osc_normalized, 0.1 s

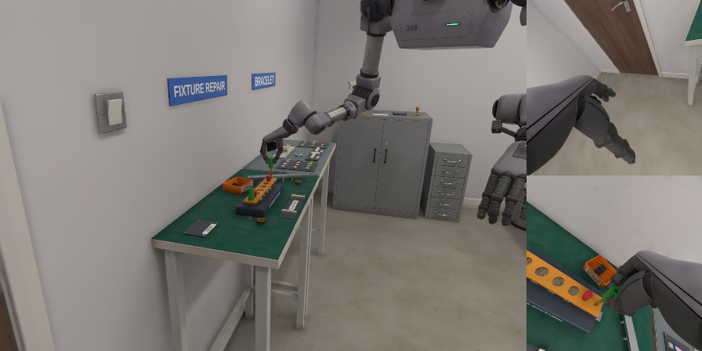R 335 -436 128, 4 -4 -100, 57 -82 6, 11, tips 15 33 124, 22 60 125, 5 59 125, -12 43 56, -28 41 51. L 381 348 206, 0 0 -100, -100 0 0, 96, tips 15 12 123, 26 -105 124, 5 -106 125, -16 -106 122, -40 -102 103. Base. Camera 1158 557 476, -59 -75 -30, -79 62 1

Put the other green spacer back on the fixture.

[0.000, 0.000, -0.032, 0.000, 0.000, 0.000, 1.00, 0.000, 0.000, 0.000, 0.000, 0.000, 0.000, 0.000, 0.000, 0.000, 0.000, 0.000, 0.000, 0.000, 0.000, 0.000, 0.000, 0.000, 0.000, 0.000, 0.000, 0.000, -1.00, 0.000, 0.000, 0.000, 0.000, 0.000, 0.000, 0.000, 0.000, 0.000, 0.000, 0.000, 0.000, 0.000, 0.000, 0.000, 0.000, 0.000, 0.000]
